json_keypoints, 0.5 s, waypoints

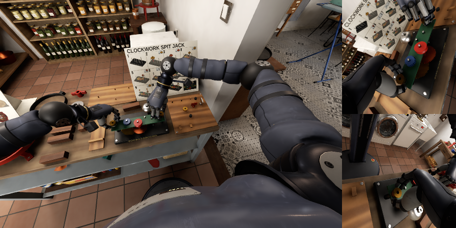R 461 -69 925, 0 1 -100, -66 75 1, 31, tips 15 24 124, 24 69 126, 6 70 126, -10 40 66, -21 40 59. L 472 161 925, 0 0 -100, -73 68 0, 31, tips 15 -24 125, 24 -70 126, 7 -70 125, -10 -41 65, -22 -39 59. Base. Camera 119 -20 1403, 55 -16 -82, -28 -96 0
{"right": {"points": [460.7, -69.4, 1045.4, 477.5, -87.7, 925.2, 443.6, -49.5, 925.5], "thumb": [15.0, 23.6, 124.5], "index": [23.7, 69.3, 125.7], "middle": [6.5, 69.9, 125.7], "ring": [-9.6, 40.2, 65.5], "little": [-21.2, 39.5, 59.0]}, "left": {"points": [471.9, 160.2, 1044.6, 453.6, 177.9, 924.7, 490.8, 143.2, 924.6], "thumb": [14.7, -24.1, 124.6], "index": [23.5, -70.0, 125.6], "middle": [6.6, -70.0, 125.0], "ring": [-9.7, -40.8, 65.3], "little": [-21.8, -39.4, 58.8]}, "base": [0.0, 0.0, 0.000]}

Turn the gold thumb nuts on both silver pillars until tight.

{"right": {"points": [460.8, -68.7, 1045.7, 474.9, -66.9, 925.6, 445.9, -70.0, 925.7], "thumb": [15.0, 28.6, 124.5], "index": [23.7, 63.3, 125.7], "middle": [6.5, 63.5, 125.7], "ring": [-9.6, 40.3, 65.8], "little": [-21.7, 39.5, 58.5]}, "left": {"points": [472.6, 160.2, 1045.0, 458.3, 158.9, 925.0, 487.2, 162.6, 925.1], "thumb": [15.0, -28.3, 124.7], "index": [23.6, -62.9, 125.7], "middle": [6.6, -64.4, 126.0], "ring": [-9.7, -39.8, 66.2], "little": [-21.7, -39.4, 59.1]}}
